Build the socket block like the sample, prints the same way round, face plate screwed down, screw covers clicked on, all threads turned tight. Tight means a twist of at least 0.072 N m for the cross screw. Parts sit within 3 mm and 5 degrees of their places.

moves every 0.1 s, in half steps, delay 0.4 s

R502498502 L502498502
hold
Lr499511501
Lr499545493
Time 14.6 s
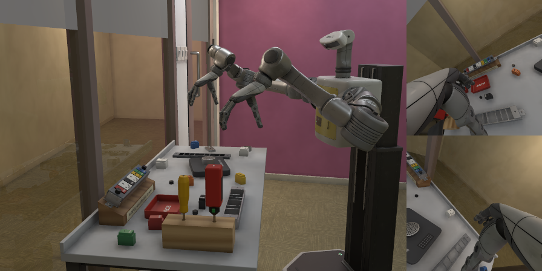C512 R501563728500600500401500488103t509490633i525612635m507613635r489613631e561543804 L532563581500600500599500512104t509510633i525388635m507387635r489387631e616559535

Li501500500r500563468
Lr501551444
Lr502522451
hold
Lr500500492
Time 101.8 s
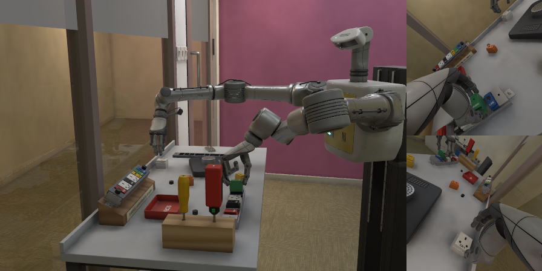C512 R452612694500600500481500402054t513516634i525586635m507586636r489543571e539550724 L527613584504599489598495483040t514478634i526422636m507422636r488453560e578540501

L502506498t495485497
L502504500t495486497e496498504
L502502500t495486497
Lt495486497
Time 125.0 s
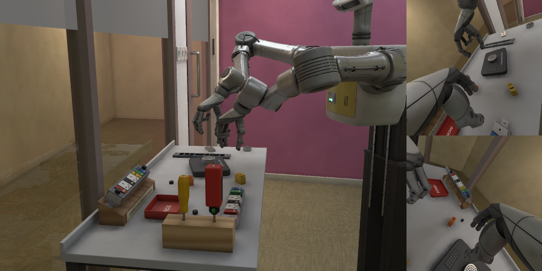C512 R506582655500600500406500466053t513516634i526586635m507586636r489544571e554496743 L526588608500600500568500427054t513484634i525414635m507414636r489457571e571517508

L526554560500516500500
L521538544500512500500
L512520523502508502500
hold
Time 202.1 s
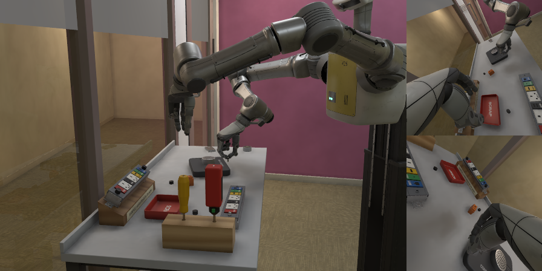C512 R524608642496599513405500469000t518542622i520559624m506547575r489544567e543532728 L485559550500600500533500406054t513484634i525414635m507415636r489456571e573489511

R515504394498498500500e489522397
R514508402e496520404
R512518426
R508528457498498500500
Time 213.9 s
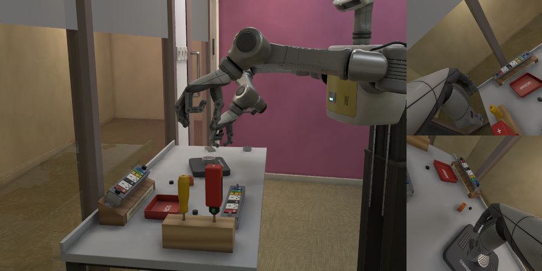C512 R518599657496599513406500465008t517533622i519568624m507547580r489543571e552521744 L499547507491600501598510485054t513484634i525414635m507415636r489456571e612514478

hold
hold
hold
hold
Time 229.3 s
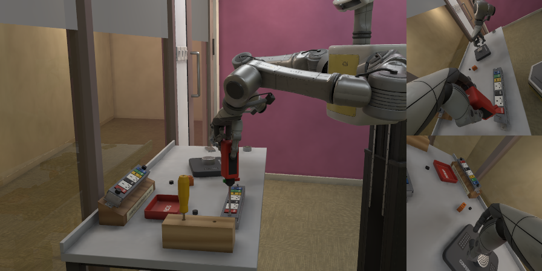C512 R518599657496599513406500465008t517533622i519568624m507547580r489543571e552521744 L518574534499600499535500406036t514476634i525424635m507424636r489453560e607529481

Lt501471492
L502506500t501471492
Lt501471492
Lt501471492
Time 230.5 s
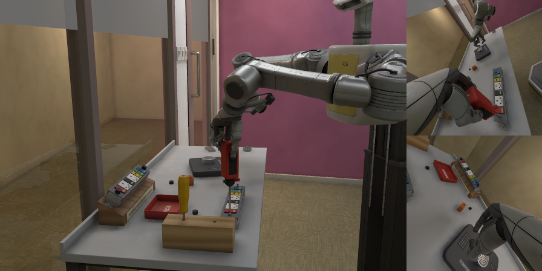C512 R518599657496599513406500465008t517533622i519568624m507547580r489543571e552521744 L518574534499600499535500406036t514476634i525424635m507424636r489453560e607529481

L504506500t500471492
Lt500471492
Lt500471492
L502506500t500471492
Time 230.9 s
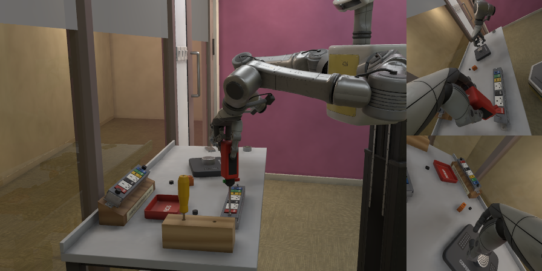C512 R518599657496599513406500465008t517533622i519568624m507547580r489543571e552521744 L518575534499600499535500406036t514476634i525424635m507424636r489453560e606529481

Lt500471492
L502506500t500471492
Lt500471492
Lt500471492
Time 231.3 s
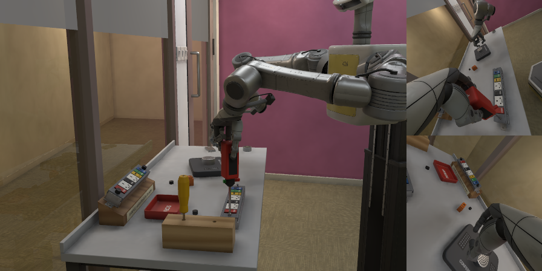C512 R518599657496599513406500465008t517533622i519568624m507547580r489543571e552521744 L518575534499600499535500406036t514477634i525424635m507424636r489453560e607529481

Lt500471492
Lt500471492
Lt500471492
Lt500471492
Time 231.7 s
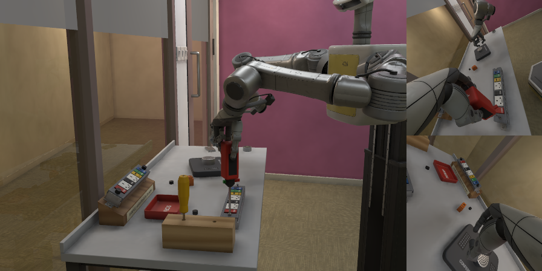C512 R518599657496599513406500465008t517533622i519568624m507547580r489543571e552521744 L518575534499600499535500406036t514477634i525424635m507424636r489453560e607529481

Lt500471492
Lt500471492
Lt500471492
Lt500471492
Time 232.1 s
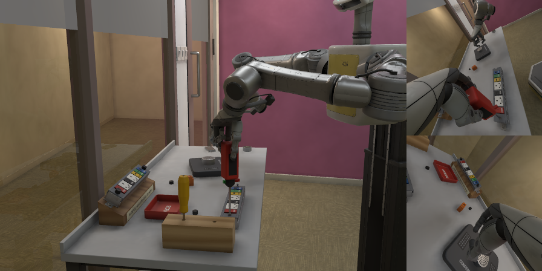C512 R518599657496599513406500465008t517533622i519568624m507547580r489543571e552521744 L518575534499600499535500406036t514477634i525424635m507424636r489453560e607529481

L502506500t500471492
Lt500471492
Lt500471492
Lt500471492
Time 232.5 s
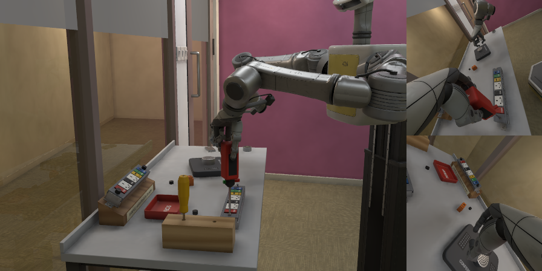C512 R518599657496599513406500465008t517533622i519568624m507547580r489543571e552521744 L518575534499600499535500406036t514477634i525424635m507424636r489453560e607529481

Lt500471492
Lt500471492
L504506500t500471492
Lt500471492
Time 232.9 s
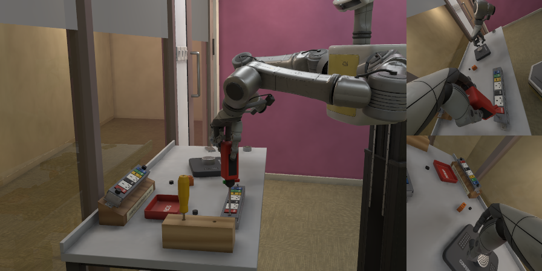C512 R518599657496599513406500465008t517533622i519568624m507547580r489543571e552521744 L518575534499600499535500406036t514477634i525424635m507424636r489453560e606529481

Lt499471492
Lt499471492m500514495
Lt499471492
Lt499471492
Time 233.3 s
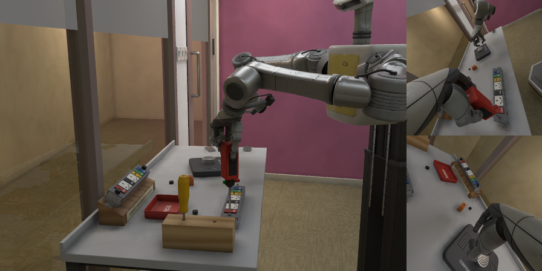C512 R518599657496599513406500465008t517533622i519568624m507547580r489543571e552521744 L518575534499600499535500406036t514477634i525424635m507424636r489453560e607529481

Lt499471492
Lt499470492
Lt499470491
Lt499470491
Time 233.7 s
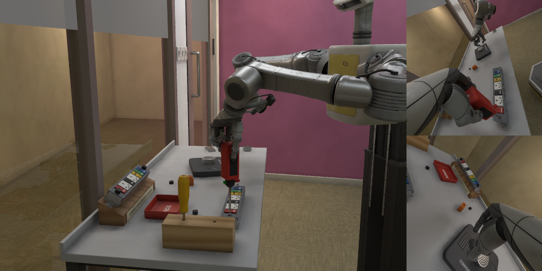C512 R518599657496599513406500465008t517533622i519568624m507547580r489543571e552521744 L518575534499600499536500407036t514477634i525424635m506425635r489453560e607529481

Lt499470491
Lt499470491
L502500502t499470491i499516496m500514495
L502496502t499470491
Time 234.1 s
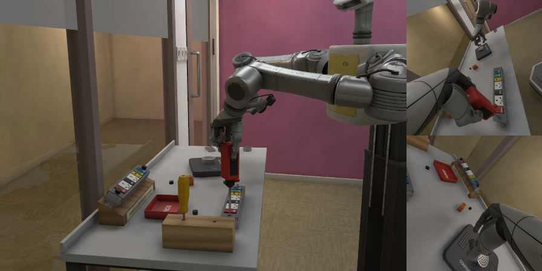C512 R518599657496599513406500465008t517533622i519568624m507547580r489543571e552521744 L518575534499600499537500407036t514477634i524424635m506425635r489453560e607529481

L502494502500498500500t499470491
L502494502500492500500t498470491
L502496502500490500500t498470491
L502494502500492502500t498470492i499515496
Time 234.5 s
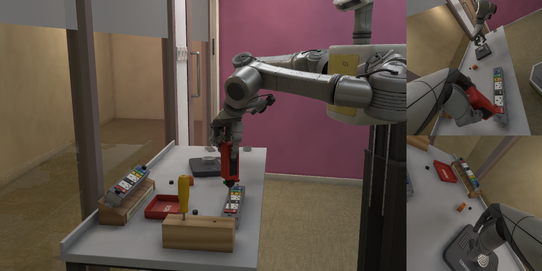C512 R518599657496599513406500465008t517533622i519568624m507547580r489543571e552521744 L518575534499600499537500407036t514477634i525424635m506425635r489453560e607529481

L504490502500496502500t498471492
L504482502t498471492
L502470502500508500500t498472492i499514496m500513495
L503462508502516500500t498472492
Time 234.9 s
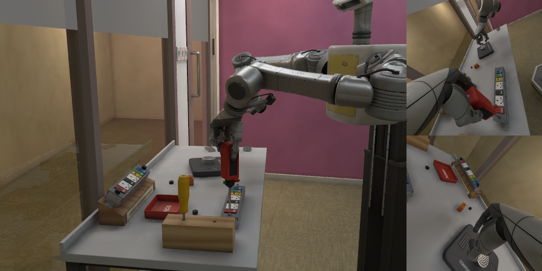C512 R518599657496599513406500465008t517533622i519568624m507547580r489543571e552521744 L518575534500600499543499409036t514477634i525424635m507425635r489453560e608528480

L502462536502516498500t498473493i498513497e469488513
L503460568500510498500t498473493i498512497
L504466596t498473493m499512496
L507478610500502500500t498472492
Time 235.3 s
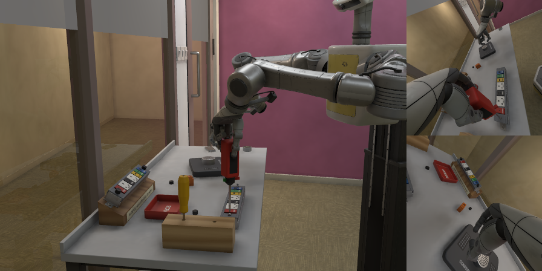C512 R518599657496599513406500465008t517533622i519568624m507547580r489543571e552521744 L518572534499600500542500409036t514477634i526425635m508425636r489453560e608527480

L506486616t498473493
L506492616t498473493
L506500616t498472492
L508502614t498472492e440512544
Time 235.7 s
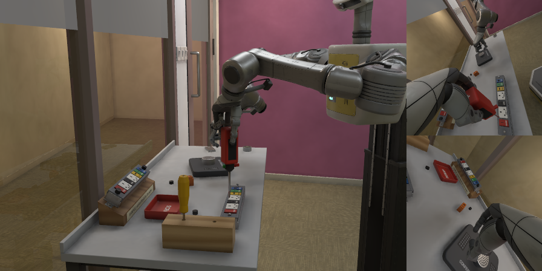C512 R518599657496599513406500465008t517533622i519568624m507547580r489543571e552521744 L519565546500600500534500406037t514477634i526425635m508425635r489453560e602525483

L508508612t498472492m499513495e442514546
L507512608t498472492
L505516588t498472492i498513497
L505514564t499472492
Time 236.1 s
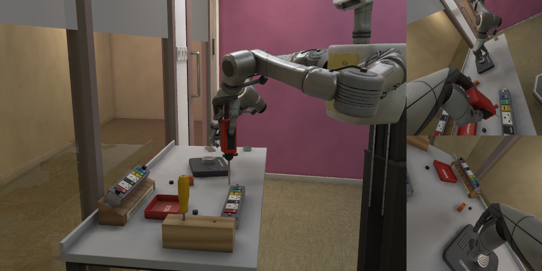C512 R518599657496599513406500465008t517533622i519568624m507547580r489543571e552521744 L519564571501600500534500406036t514477634i526425635m508424636r489453560e591528490

L506506534t499472492
L505500512t499472492
Lt499472492
Lt499472492
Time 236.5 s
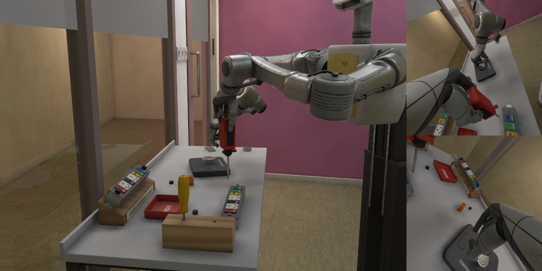C512 R518599657496599513406500465008t517533622i519568624m507547580r489543571e552521744 L520567593501600500534499406036t514477634i526425635m508424636r489453560e579531500

Lt499472492
Lt499472492
L502498498t499472492
L502498496t499472492
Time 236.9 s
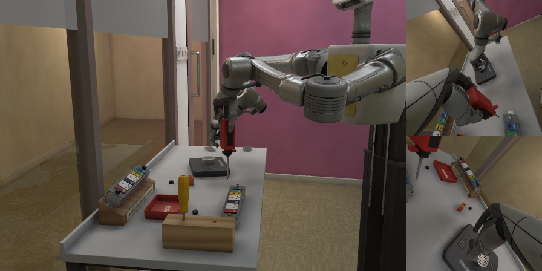C512 R518599657496599513406500465008t517533622i519568624m507547580r489543571e552521744 L521569597500600500534500406036t514477634i526425635m508424636r489453560e577533502

Lt499472492
Lt499472492
Lt499472492
Lt499472492
Lt499472492
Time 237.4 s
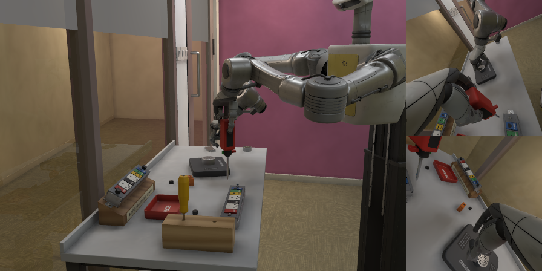C512 R518599657496599513406500465008t517533622i519568624m507547580r489543571e552521744 L521569597500600500534500406036t514477634i526425635m508424636r489453560e578533502

Lt499472492
Lt499472492
Lt499472492
Lt499472492
L508498501t499472492
L524500501t499472492
L536502502t499472492
L542504502t499472492
L536506502t499472492
L524510501t499472492
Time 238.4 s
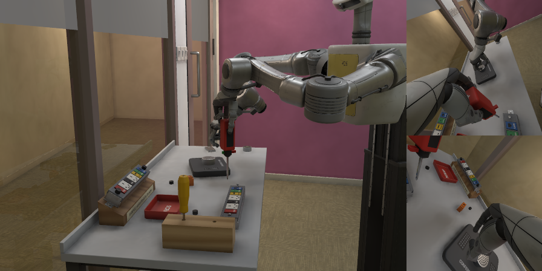C512 R518599657496599513406500465008t517533622i519568624m507547580r489543571e552521744 L521569597500600500534500406036t514477634i526425635m508424636r489453560e578533501

L512510501t499472492
Lt499472492
Lt500472492
Lt500472492
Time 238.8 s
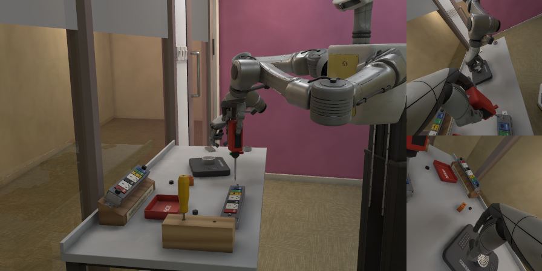C512 R518599657496599513406500465008t517533622i519568624m507547580r489543571e552521744 L528570597500600500534500406036t514477634i526425635m508424636r489453560e581534499

Lt500472492
Lt500472492
Lt500472492
L502498500t500472492
L502500500t500472492
L502502500t500472492
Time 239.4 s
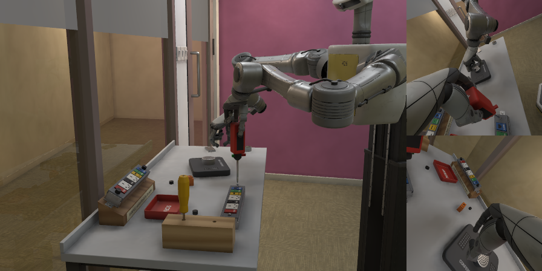C512 R518599657496599513406500465008t517533622i519568624m507547580r489543571e552521744 L529572597500600500534500406036t514477634i526425635m508424636r489453560e581535499

L502502500t500472492
Lt500472492
Lt500472492
Lt500472492
Lt500472492
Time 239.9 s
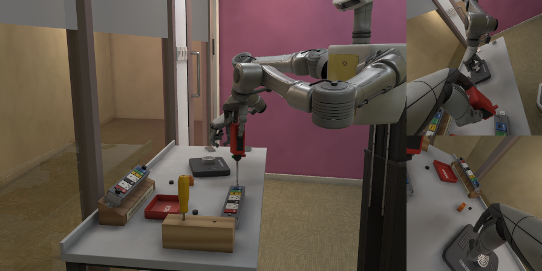C512 R518599657496599513406500465008t517533622i519568624m507547580r489543571e552521744 L529573597500600500534500406036t514477634i526425635m508424636r489453560e581536499

Lt500472492
Lt500472492
L502500502t500472493m498513496
L502502502t500472493
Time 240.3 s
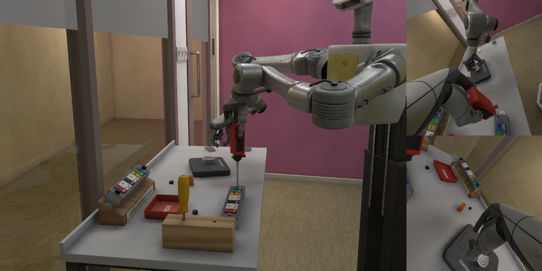C512 R518599657496599513406500465008t517533622i519568624m507547580r489543571e552521744 L529573597500600500534500406036t514477634i526425635m508424636r489453560e581536499

L504504500t500472492
L504506498t500473493
Lt500474493
L502506500t500472492m500513495
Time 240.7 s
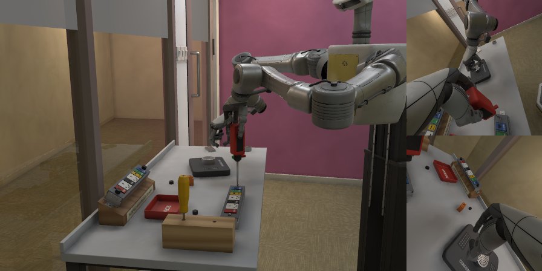C512 R518599657496599513406500465008t517533622i519568624m507547580r489543571e552521744 L529574598500600500534500406036t514477634i526425635m507424636r489453560e581536499

Lt500472492
Lt500472492i499513496
Lt500472492i499514496
Lt500471492m499514495
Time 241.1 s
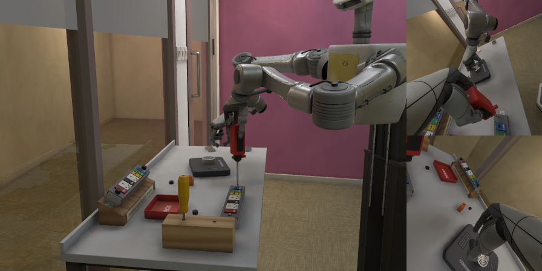C512 R518599657496599513406500465008t517533622i519568624m507547580r489543571e552521744 L529574598500600500534500406036t514477634i525424636m507424636r489453560e581536499

Lt500470491
Lt500470491
Lt500471491
Lt500471491
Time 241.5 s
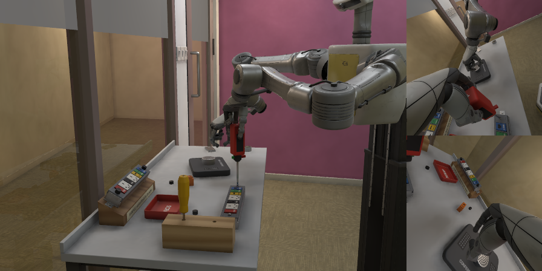C512 R518599657496599513406500465008t517533622i519568624m507547580r489543571e552521744 L529574598500600500534500406036t514477634i526425635m507424635r489453560e581536499

Lt500470491
Lt500470491
Lt500470491
L502506498t500470491
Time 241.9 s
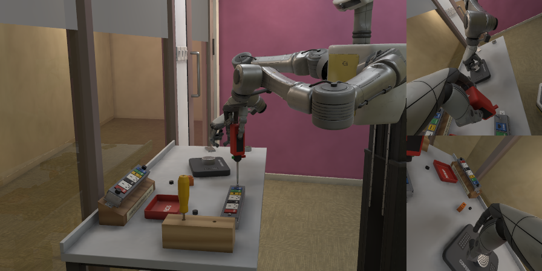C512 R518599657496599513406500465008t517533622i519568624m507547580r489543571e552521744 L529574598500600500534500406036t514477634i526425635m507424635r489453560e581536499

Lt500470491
Lt500470492
Lt500470492
Lt500470491
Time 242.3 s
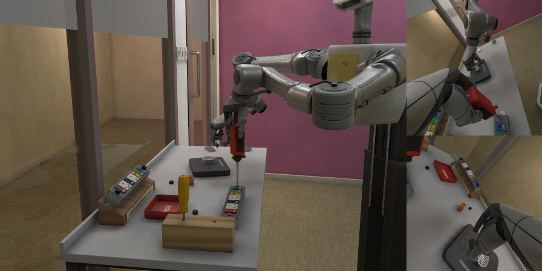C512 R518599657496599513406500465008t517533622i519568624m507547580r489543571e552521744 L529574598500600500534500406036t514477634i526425635m507424635r489453560e581537499

Lt500471491
Lt500471492
Lt500470491
Lt500470491
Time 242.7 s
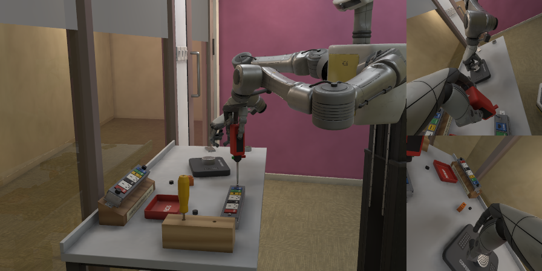C512 R518599657496599513406500465008t517533622i519568624m507547580r489543571e552521744 L529574598500600500534500406036t514477634i526425635m507424635r489453560e581537499

Lt500470492
Lt500471492
Lt500471492
Lt500471492
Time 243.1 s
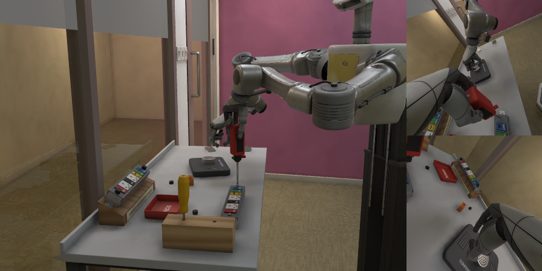C512 R518599657496599513406500465008t517533622i519568624m507547580r489543571e552521744 L529574598500600500534500406036t514477634i526425635m507424635r489453560e581537499

Lt500471492
Lt500471492
Lt500471492
L504506500t500471492
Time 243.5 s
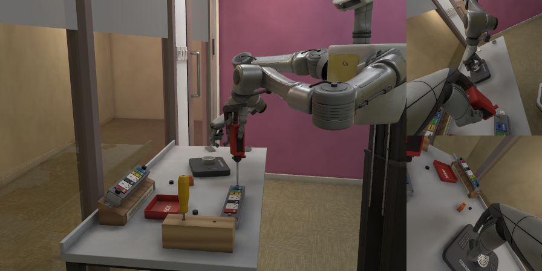C512 R518599657496599513406500465008t517533622i519568624m507547580r489543571e552521744 L529574598500600500534500406036t514477634i526425635m507424635r489453560e581537499

Lt500471492
Lt500471492
Lt500471492
Lt500471492
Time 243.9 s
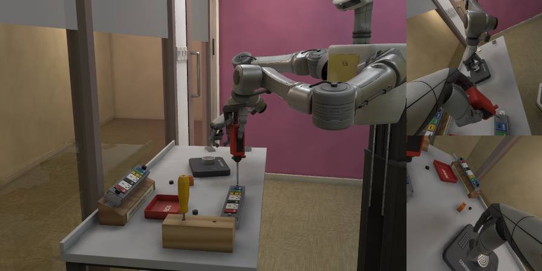C512 R518599657496599513406500465008t517533622i519568624m507547580r489543571e552521744 L529574598500600500534500406036t514477634i526425635m507424635r489453560e581537499

Lt500471492
L502506498t500471492
Lt500471492
Lt500471492
